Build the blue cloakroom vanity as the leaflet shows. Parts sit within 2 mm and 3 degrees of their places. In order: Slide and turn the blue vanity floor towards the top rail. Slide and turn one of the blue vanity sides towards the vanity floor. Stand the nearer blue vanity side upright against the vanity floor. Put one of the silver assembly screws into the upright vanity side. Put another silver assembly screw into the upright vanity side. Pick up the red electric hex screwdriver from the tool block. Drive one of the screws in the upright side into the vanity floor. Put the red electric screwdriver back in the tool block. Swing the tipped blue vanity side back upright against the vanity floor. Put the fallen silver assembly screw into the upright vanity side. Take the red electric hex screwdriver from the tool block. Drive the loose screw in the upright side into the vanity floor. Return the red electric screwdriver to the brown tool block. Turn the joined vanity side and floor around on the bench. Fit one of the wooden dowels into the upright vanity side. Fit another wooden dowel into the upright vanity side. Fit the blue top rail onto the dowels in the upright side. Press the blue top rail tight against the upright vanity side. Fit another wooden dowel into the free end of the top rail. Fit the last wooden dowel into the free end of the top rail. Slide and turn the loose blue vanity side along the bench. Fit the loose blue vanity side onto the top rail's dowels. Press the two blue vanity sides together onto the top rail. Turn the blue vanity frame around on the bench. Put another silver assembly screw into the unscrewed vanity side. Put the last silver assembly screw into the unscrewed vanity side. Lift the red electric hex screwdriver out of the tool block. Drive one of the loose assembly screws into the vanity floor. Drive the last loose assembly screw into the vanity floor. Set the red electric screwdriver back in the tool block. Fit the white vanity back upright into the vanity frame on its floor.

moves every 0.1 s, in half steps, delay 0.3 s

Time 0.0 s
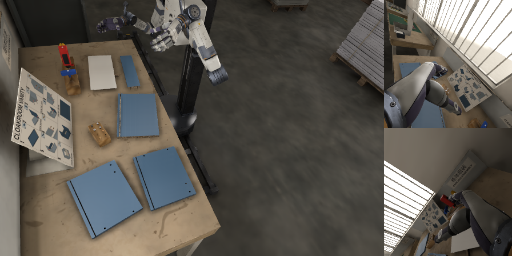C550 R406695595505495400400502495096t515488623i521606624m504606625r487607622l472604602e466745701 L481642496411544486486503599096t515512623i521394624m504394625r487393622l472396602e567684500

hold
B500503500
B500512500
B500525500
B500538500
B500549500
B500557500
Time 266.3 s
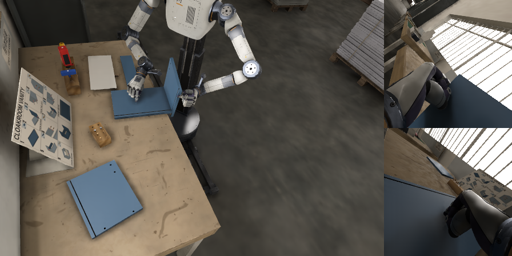C550 R460750503490592461475460412000t521544580i517550625m506544575r490541566l477539560e433716618 L519708480409478464460518590000t521456580i517449625m506456575r490460566l478461560e616679514

Ri498511502 L483470530490502495500
L483478522493502497500i501507497
L487488513496502498500i501507497
hold
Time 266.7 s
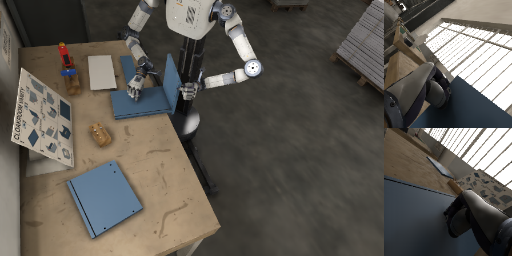C550 R460750503490592461475460412000t521544580i517551625m506544575r490541566l477539560e433716618 L518701486408480466461528588000t521456580i517449625m506456575r490460566l478461560e617677514

hold
hold
L489498505
L488496507
L489494512
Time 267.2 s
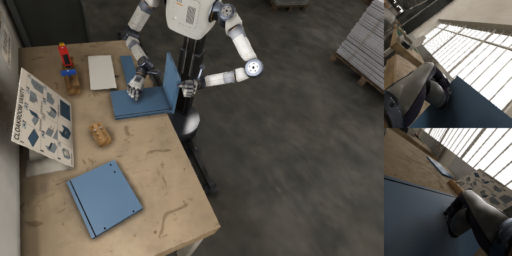C550 R460750503490592461475460412000t521544580i517551625m506544575r490541566l477539560e433716618 L518700488408481466462530587000t521456580i517449625m506456575r490460566l478461560e618677514

L490492514500500500500
L490490514500498500500
Ri498510502 L490490514
L488490515502500499500i501508497
L488490515501500497500
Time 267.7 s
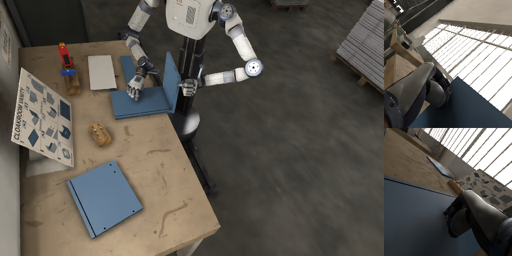C550 R460750503490592461475460412000t521544580i517551625m506544575r490541566l477539560e433716618 L517699489408480465461530587000t521456580i517449625m506456575r490460566l478461560e618677514

L490492514
L490494511500500500500
hold
hold
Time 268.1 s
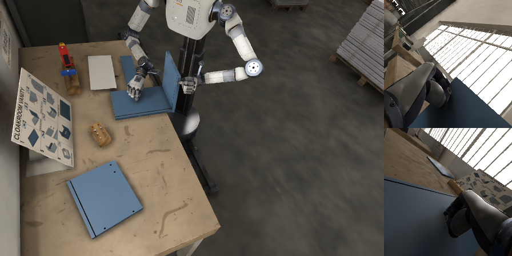C550 R460750503490592461475460412000t521544580i517551625m506544575r490541566l477539560e433716618 L517697491409481464460530586000t521456580i517449625m506456575r490460566l478461560e618677515

hold
L489498505
L490498506
L489498509500500500500
L488496510
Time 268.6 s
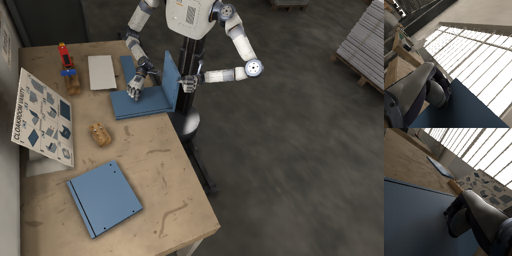C550 R460750503490592461475460412000t521544580i517551625m506544575r490541566l477539560e433716618 L517696492409481463459530586000t521456580i517449625m506456575r490460566l478461560e618677515

L486496511
L489496512
L489496512502500499500
L489496512e492500495
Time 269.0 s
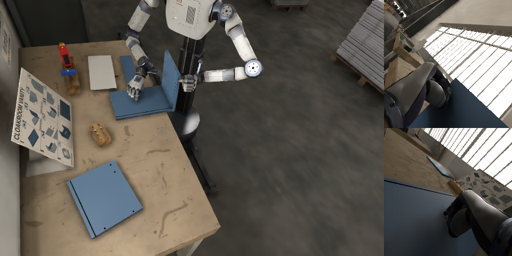C550 R460750503490592461475460412000t521544580i517551625m506544575r490541566l477539560e433716618 L517695493409481462458530586000t521456580i517449625m506456575r490460566l478461560e618678515

L486496511
L486496511499502498500
L487496513499500498500
L487498513
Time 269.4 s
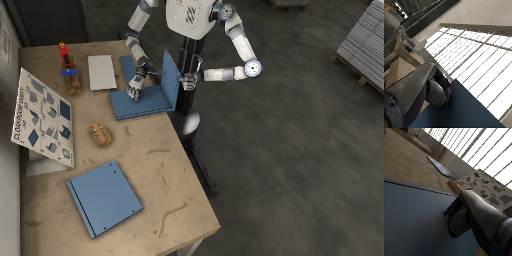C550 R460750503490592461475460412000t521544580i517551625m506544575r490541566l477539560e433716618 L517695495410482461457530585000t521456580i517449625m506456575r490460566l478461560e617678514

L488498510
L487498506
L487498506
hold
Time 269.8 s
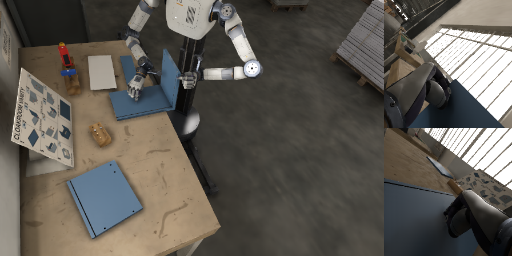C550 R460750503490592461475460412000t521544580i517551625m506544575r490541566l477539560e433716618 L517694496410482460456531584000t521456580i517449625m506456575r490460566l478461560e617678514

Ri498509502
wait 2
Ri498510502 L491506501501500502500
L493512497501498502500
L497516495501498502500
L500518493501498502500
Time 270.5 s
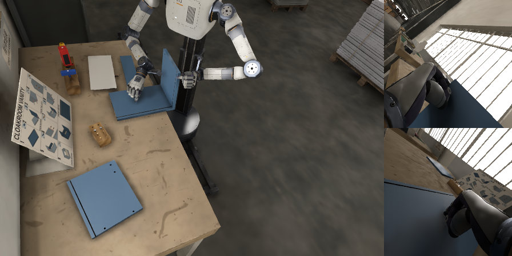C550 R460750503489592461475460412000t521544580i517551625m506544575r490541566l477539560e433716618 L516694497410482460456531584000t521456580i517449625m506456575r490460566l478461560e616679514

Ri499509501 L502522492503496501500
Ri499507501 L501522490503496501500
L499518491
Ri499506501
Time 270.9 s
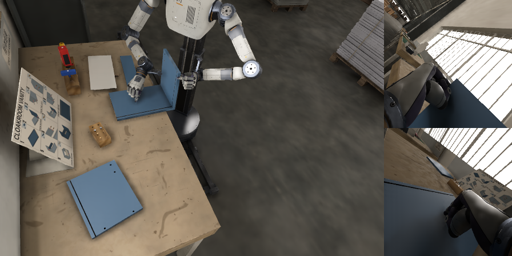C550 R460750504490591461475460412000t521544580i516552626m506544575r490541566l477539560e433716618 L517695496412480458454530583000t521456580i517452624m506456575r490460566l478461560e616680515

Ri499506501
Ri499506501
Ri499506501 Li500501499
Ri499506501 L501506494i500500499
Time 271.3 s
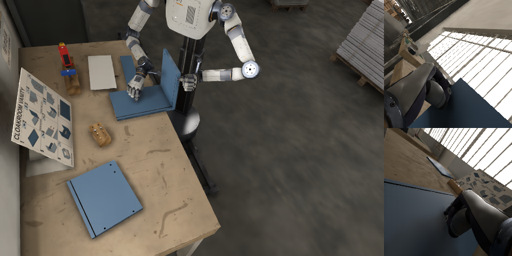C550 R460750503490591461475460412000t521544580i517551625m506544575r490541566l477539560e433716618 L518697495412480456452530583000t521456580i518455623m506456575r490460566l478461560e615681515

Ri499506501 L512504497i500499500
Ri499506501 L521518499500498500500i500498500
Ri499506501 L523544502499496503500i499497500
Ri499506501 L514574508500496507500i499498501
L505600511500494507500i500499500e460556516
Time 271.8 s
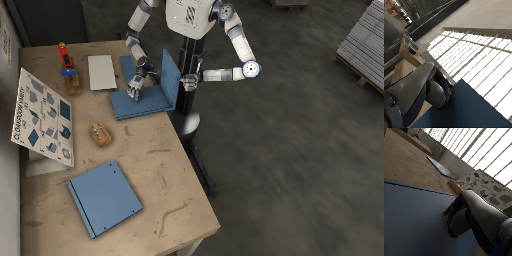C550 R460750503490591461475460412000t521544580i517551625m506544575r490541566l477539560e433716618 L521698496412480456452530583000t521456580i518455623m506456575r490460566l478461560e617681516

L497612514501494509500i500498501e450568522
Ri499505501 L494616513499492510500e457582544
L494614513499492510500e465588565
L497614514498492508500e466586576
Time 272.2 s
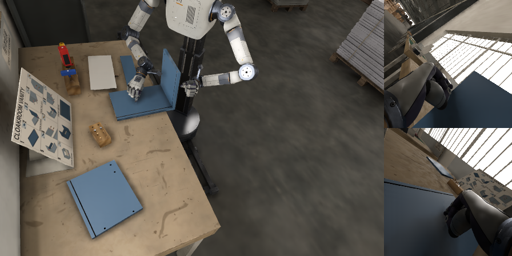C550 R460750503490591461475460412000t521544580i517551625m506544575r490541566l477539560e433715618 L523715499415475453448528581000t521456580i518454624m506456575r490460566l478461560e611691520

L497614514500492507500e457578577
L497616514501492509500e448574583
L494606513501492509500e439562572
L491596508502494506500
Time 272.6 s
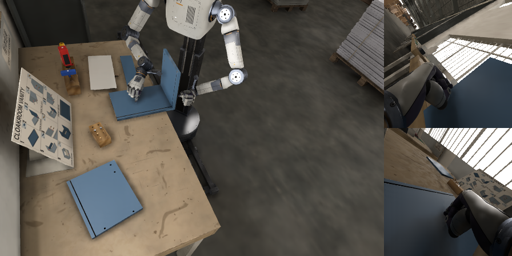C550 R460750503490591461475460412000t521544580i517551625m506544575r490541566l477539560e433716618 L523737503420468450442525577000t521456580i518452624m506456575r490460566l478461560e603708534

L484576501500496504500
L480554494501496502500
L474534488
L468518483503498501500
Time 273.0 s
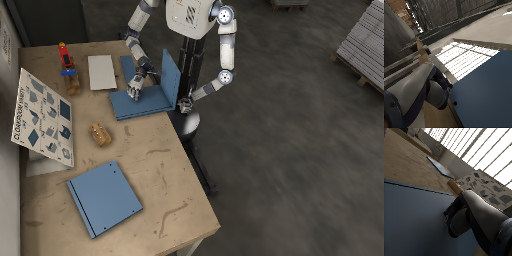C550 R460750503490591461475460412000t521544580i517551625m506544575r490541566l477539560e433716618 L522756506424463447437522575000t521456580i518452624m506456575r490460566l478461560e590719546

L468506480
L475502483
L484504486
L490502492
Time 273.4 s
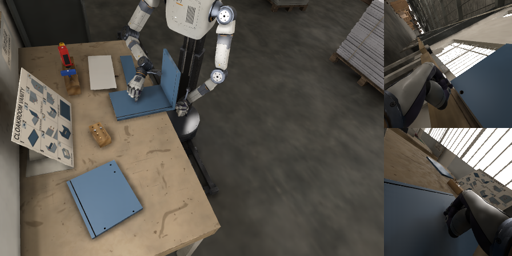C550 R460750503490591461475460412000t521544580i517551625m506544575r490541566l477539560e433716618 L517759504425462446436521574000t521456580i518452624m506456575r490460566l478461560e581721549

L496500493
L497498495
Ri499505501 L497496495
L497494495i499499500
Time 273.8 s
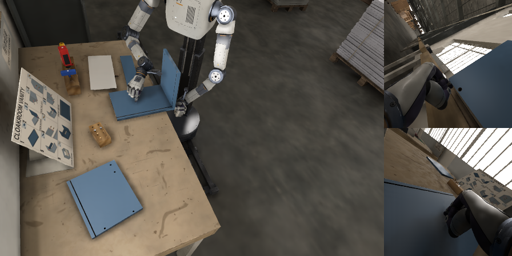C550 R460750503490591461475460412000t521544580i517551625m506544575r490541566l477539560e433716618 L515759503425463445436521574000t521456580i518453624m506456575r490460566l478461560e580721549

L497494495
L495492496
Ri499506501 L495488496i499500500
L495486496i500499500
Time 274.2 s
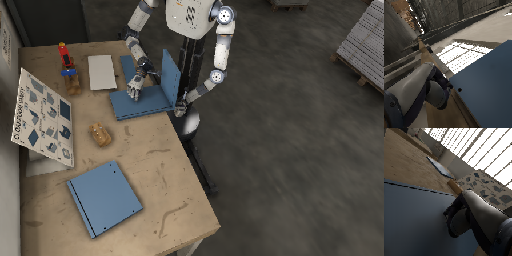C550 R459750503490591461475460412000t521544580i517550625m506544575r490541566l477539560e433716618 L515759503425464445436521574000t521456580i517453624m506456575r490460566l478461560e581721548

L495486496
Ri499507501 L495486496i500499500
Li500498501
Ri499507501 Li499498501
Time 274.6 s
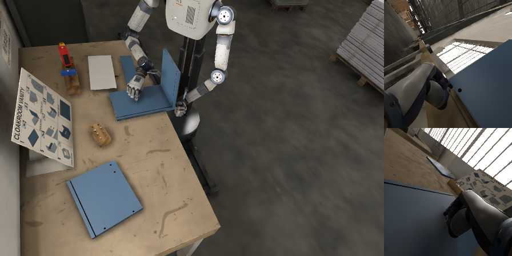C550 R459750503490591461474460412000t521544580i517549625m506544575r490541566l477539560e433716618 L515758503425464445436521574000t521456580i517453624m506456575r490460566l478461560e582720548

Ri499508501
Li500499501
hold
hold
L495490496i499496501
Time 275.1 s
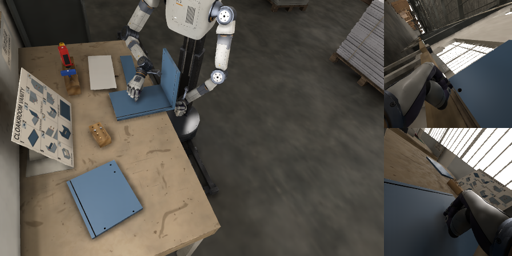C550 R459750503490591461474460412000t521544580i517550625m506544575r490541566l477539560e433716618 L515758503425464445436521574000t521456580i517453624m506456575r490460566l478461560e583720547

Ri499508501 L495488496
Ri499508502 L496486498
Ri499509502
L495488496i499495501
hold
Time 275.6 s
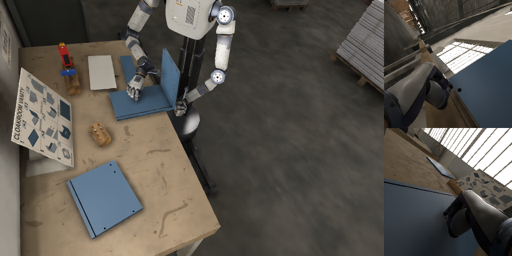C550 R459750503490591461474460412000t521544580i517550625m506544575r490541566l477539560e433716618 L515758503425464445436521574000t521456580i518454624m506456575r490460566l478461560e583720547

Li499495501
Li499494501
hold
L496492498
L496496498i499493502
L502502499
L510506501498500501500i499493502
L520506509499498498500
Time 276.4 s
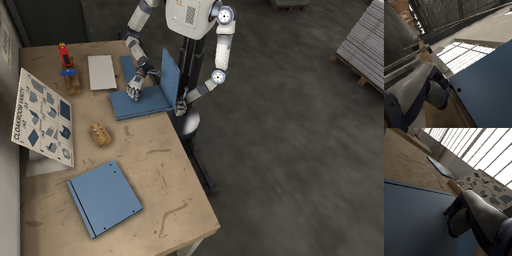C550 R459750503490592461475460412000t521544580i517551625m506544575r490541566l477539560e433716618 L515757503425464445436521574000t521456580i517453624m506456575r490460566l478461560e583720547

L529504520501498494500
L520496535506496487500
Ri499507501 L501488547510494479500i500501500e555498520
L481480552512490474500i500502499
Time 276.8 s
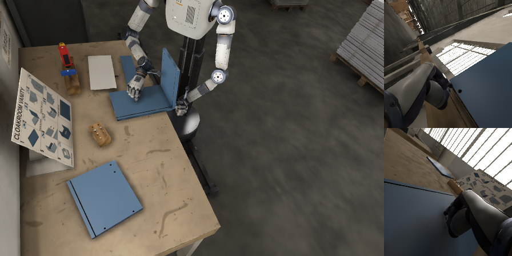C550 R460750503490591461475460412000t521544580i517552626m506544575r490541566l477539560e433716618 L518758506425464445436522573000t521456580i517450625m506456575r490460566l478461560e585720548

Ri499506501 L475478554512490471500i500502499
R493536497i499506501 L474480545512492474500
R495528496 L476488529509494480500i500502500
R495522496i499505501 L476494511504496488500i500502499
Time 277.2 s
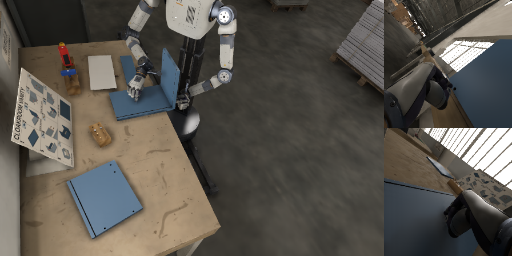C550 R460750503490591461475460412000t521544580i517552626m506544575r490541566l477539560e433716618 L517754517424481438435527571000t521456580i517452624m506456575r490460566l478461560e595720552

R494514494 L476500496i500501500
R491510494i499504500 L479502490
R487508491 L481502486i500499501
R483508492 L483500487
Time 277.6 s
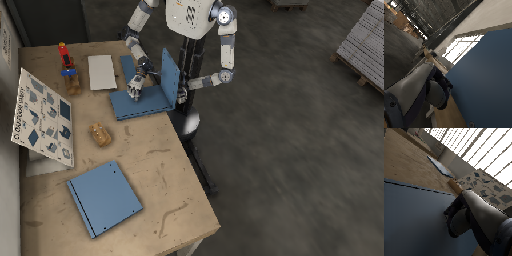C550 R460750503490592462474461412000t521544580i517552626m506544575r490541566l477539560e433716618 L513752521424491435436531570000t521456580i517453624m506456575r490460566l478461560e595720553

R480508491 L481500488
R477508491 L478500488
R477508491 L478500488
R480508491 L478502488i499498501
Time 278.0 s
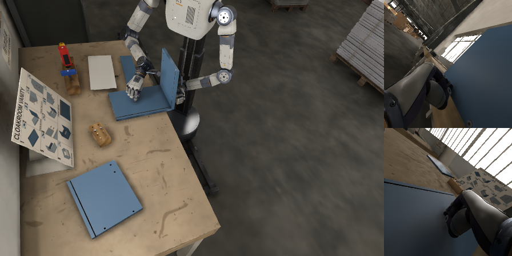C550 R458750502490593464474462411000t521544580i517551625m506544575r490541566l477539560e432715617 L510753519424491435436531570000t521456580i518453624m506456575r490460566l478461560e593721553

R480508491 L481502488
R483508492 L483500487
R484508494i499504500 L484500489
R490508495
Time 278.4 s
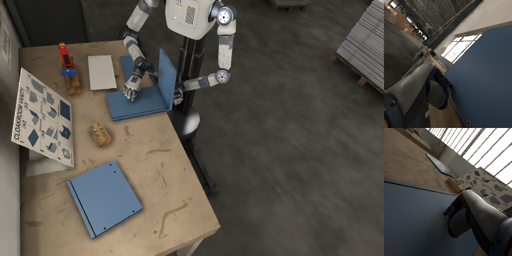C550 R454750501490593464474462411000t521544580i517551625m506544575r490541566l477539560e431714616 L506753517424491435436531570000t521456580i517452625m506456575r490460566l478461560e590721552

Li500501500
L495500496
Ri499504500
hold
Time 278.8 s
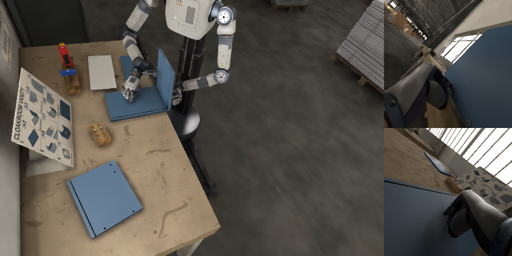C550 R453750500489593464474462411000t521544580i517551625m506544575r490541566l477539560e430713616 L505753516424491435436531570000t521456580i517451625m506456575r490460566l478461560e589721552

hold
R494508499 L493500497
R493508500i499503500
R489508502 L491500496
R488508503 L490500495
R486508504 L489500493
R488508503 L490498495
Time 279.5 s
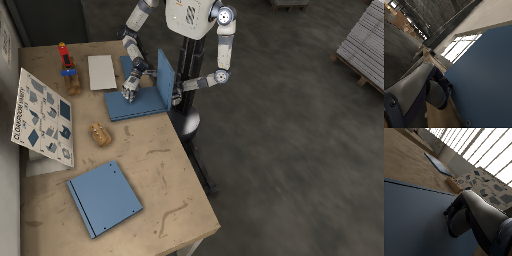C550 R452750500490593464474462411000t521544580i517551625m506544575r490541566l477539560e430713616 L505753516424491435436531570000t521456580i517452625m506456575r490460566l478461560e588721552

R489508502 L490498495
R489508502 L491498496
R488508500 L490498495i500499500
L490498495
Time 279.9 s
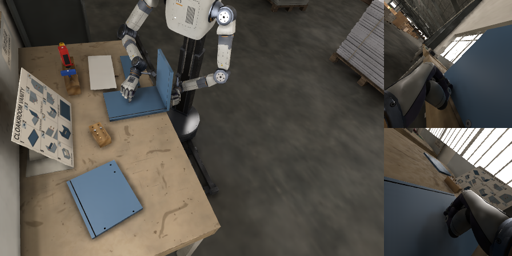C550 R451750501490593463474462411000t521544580i517551625m506544575r490541566l477539560e429713617 L504752515424491435436531570000t521456580i517453624m506456575r490460566l478461560e587721552

R490508499i500502500 L490498495i499498501
R490508499 L491498496
R490508499i500501500 L491498496i499497501
R491508501 L490498495
